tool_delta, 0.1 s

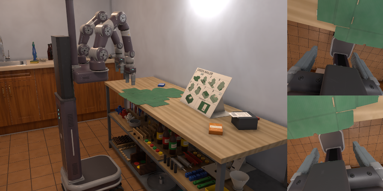R -108 438 1878, 0 100 -1, 49 -1 -87, 94. L -216 397 2148, 0 100 -1, 49 -1 -87, 94. Base. Camera 602, 0 28 96, 100 1 0

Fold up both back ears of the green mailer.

R498506500501500500500 L498506498501500500500 B502503497
